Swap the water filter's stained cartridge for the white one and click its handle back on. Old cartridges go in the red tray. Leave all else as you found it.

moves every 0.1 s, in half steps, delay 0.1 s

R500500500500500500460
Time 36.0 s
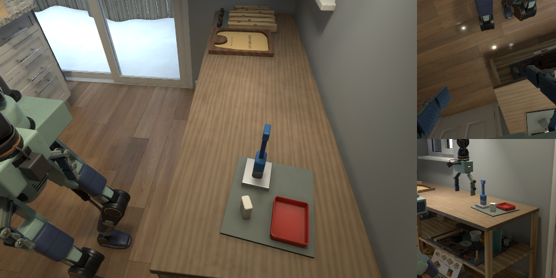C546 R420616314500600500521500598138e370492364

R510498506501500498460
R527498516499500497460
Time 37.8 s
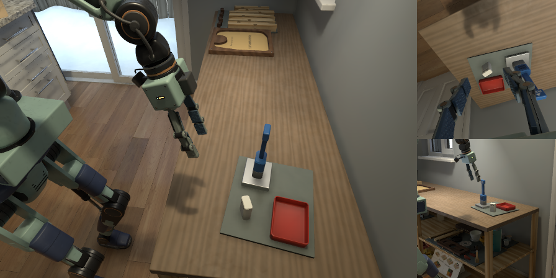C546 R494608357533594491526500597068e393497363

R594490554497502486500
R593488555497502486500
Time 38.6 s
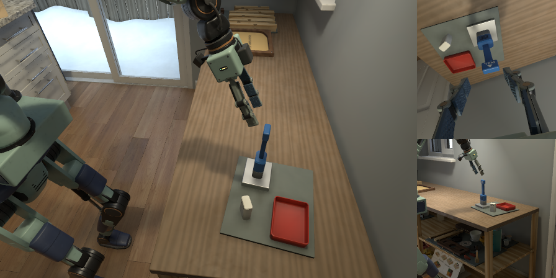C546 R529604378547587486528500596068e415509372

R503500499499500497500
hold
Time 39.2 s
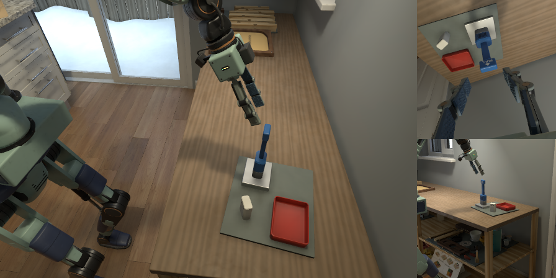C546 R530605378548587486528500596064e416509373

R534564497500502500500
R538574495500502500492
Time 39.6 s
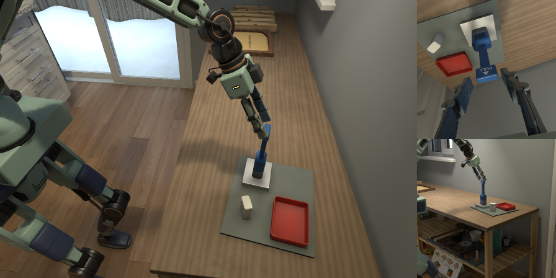C546 R537619377547587485529500596056e424517374

R512522496
hold
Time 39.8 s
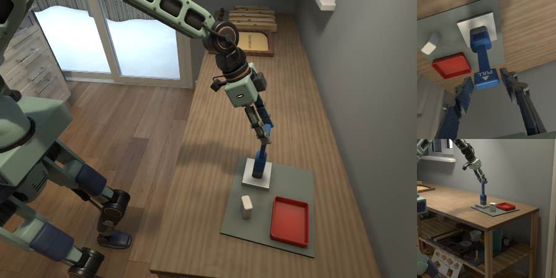C546 R539623377548587486529500596056e428520374

hold
hold
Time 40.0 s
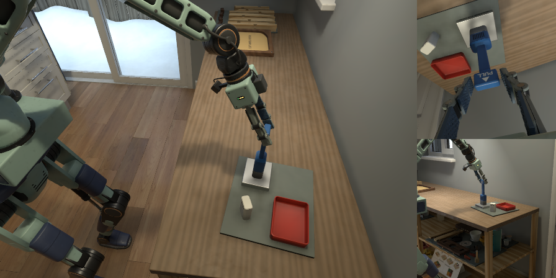C546 R539623377548587486529499596056e428521374

R500500500500500500472
hold
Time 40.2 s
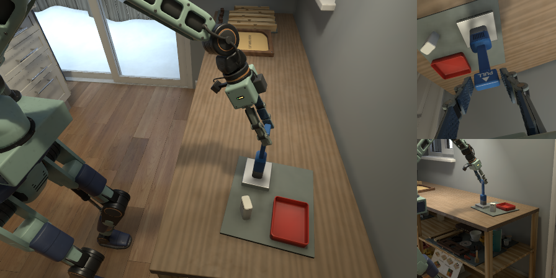C546 R539623377548586486529499596056e428521374

hold
hold
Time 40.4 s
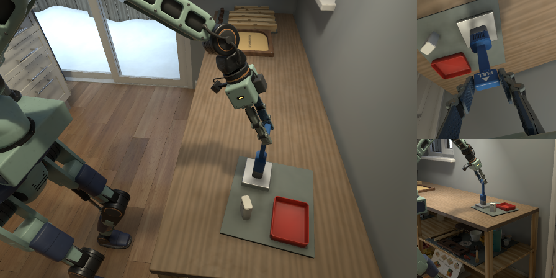C546 R539623377548587486529499596048e428521374

R500500500
hold
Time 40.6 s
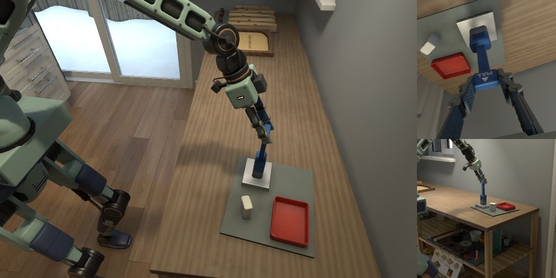C546 R539623377548586486529499596043e428521374

hold
R499496497503500499500
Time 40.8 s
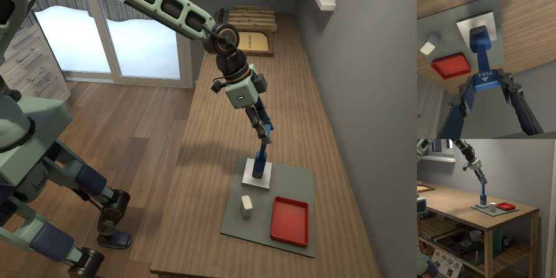C546 R539623377548587486529499596043e428521374

R498494496505500499500
R499490497505500499500
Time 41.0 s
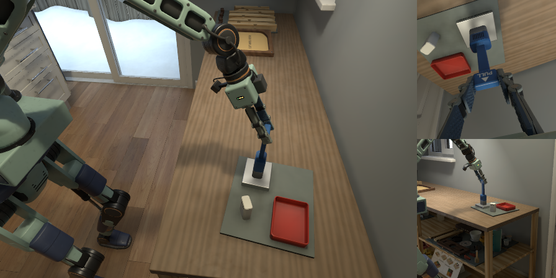C546 R539622376548586487529498596043e428520374

R500490500
R501482503497500501500
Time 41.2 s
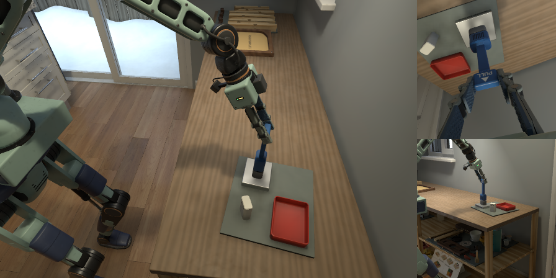C546 R539622376549587488529497596042e428520373

R501478505495500501500
R502484504
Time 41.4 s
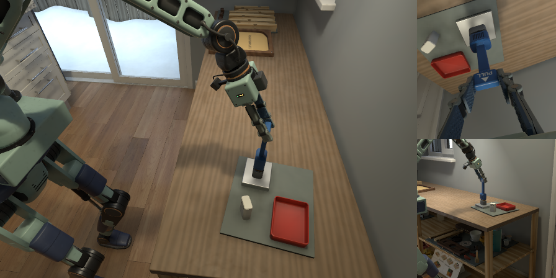C546 R539620377549586487529498596042e427519373

hold
hold
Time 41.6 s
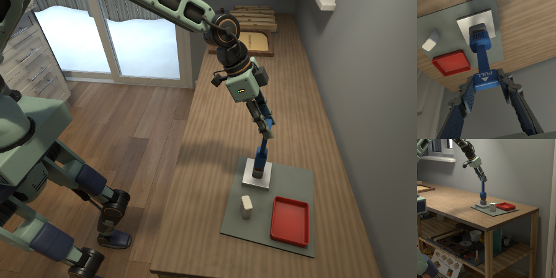C546 R539618377548587486529499596042e427519374

hold
R500470500
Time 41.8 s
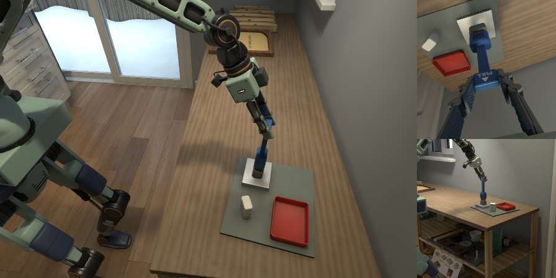C546 R539618377548587486529499596042e427519374

R500444500
R508440495
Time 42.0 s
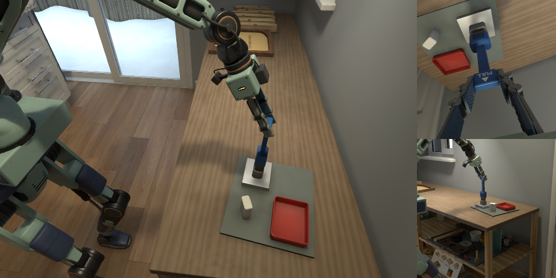C546 R539614377548586486529499596042e426518373

R520462491
R541496482
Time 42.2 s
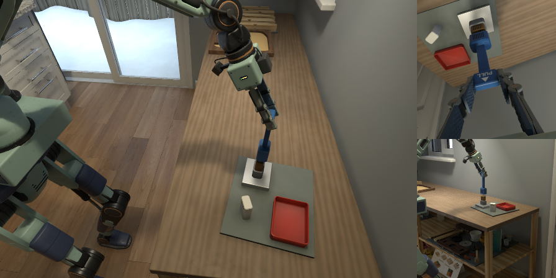C546 R540608376548587486529499596042e425517373

R558522474498500499500
R572544466
